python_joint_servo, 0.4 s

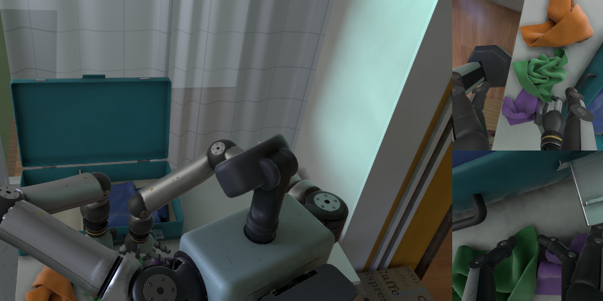R joints 89 -5 -124 78 -60 -8 -63, 546 23 30, 23 -9 -97, -52 -85 -4, 32, tips 0 -26 145, 23 102 130, 0 24 147, -23 102 129. L joints 113 39 -124 120 -65 7 -21, 456 196 186, 0 -1 -100, 99 -13 0, 126, tips 0 76 145, 23 -103 129, 0 -73 147, -23 -102 129. Torso joints 777. Base. Camera -421 541 1320, 61 -53 -59, -57 -81 13
right.servo_j([1.553, -0.088, -2.171, 1.355, -1.047, -0.137, -1.102])
right.gripper.move(0.032)
right.move_thumb(0.000, -0.026, 0.145)
right.move_index(0.023, 0.102, 0.130)
right.move_middle(0.000, 0.024, 0.147)
right.move_ring(-0.023, 0.102, 0.129)
left.servo_j([1.981, 0.680, -2.157, 2.091, -1.132, 0.116, -0.360])
left.gripper.move(0.126)
left.move_thumb(0.000, 0.076, 0.145)
left.move_index(0.023, -0.103, 0.129)
left.move_middle(0.000, -0.073, 0.147)
left.move_ring(-0.023, -0.102, 0.129)
torso.move(0.777)
base.move(0.000, 0.000, 0.000)

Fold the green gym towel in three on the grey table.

right.servo_j([1.515, -0.088, -2.159, 1.317, -1.051, -0.156, -1.135])
right.move_index(0.023, 0.103, 0.129)
right.move_middle(0.000, 0.024, 0.146)
right.move_ring(-0.023, 0.103, 0.130)
left.servo_j([1.983, 0.680, -2.156, 2.091, -1.133, 0.118, -0.360])
left.move_middle(0.000, -0.074, 0.147)
left.move_ring(-0.023, -0.103, 0.129)
torso.move(0.775)
